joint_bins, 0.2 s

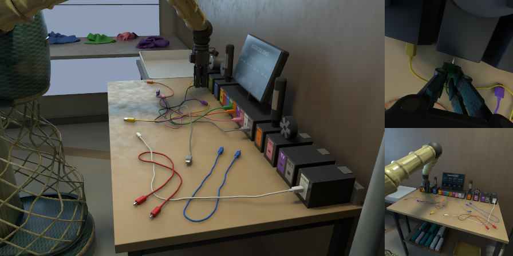R joints 113 8 45 85 -57 -55 51, 807 48 48, 0 0 -100, 9 -100 0, 12. Torso joints 660. Base. Camera 565 -1401 523, 13 89 -43, 99 -13 2

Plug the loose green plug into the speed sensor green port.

127 127 128 126 129 127 127 0 128 128 128 128
